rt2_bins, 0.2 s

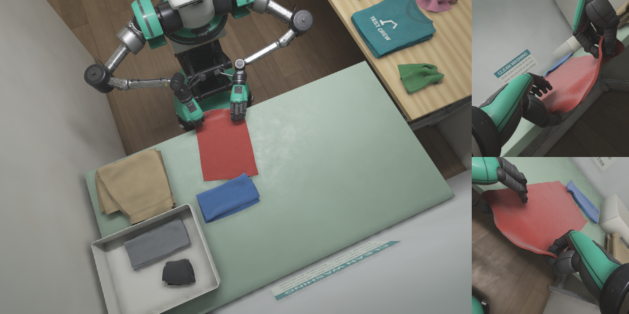R 470 -160 19, -8 -1 -100, 99 15 -8, 0, tips 17 47 121, 19 59 126, 4 57 124, -13 52 122, -27 54 109. L 513 1 5, 52 -27 -81, -73 35 -58, 62, tips 15 -11 125, 21 -88 126, 4 -87 125, -13 -85 121, -27 -87 109. Base. Camera 1047 -191 1206, -27 9 -96, 39 92 -2

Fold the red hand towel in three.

0 128 128 128 128 128 128 255 128 128 128 128 128 128 128 128 128 128 128 128 128 128 128 127 129 130 130 134 128 101 128 132 128 128 128 128 128 131 128 128 130 128 128 131 128 128 128 128
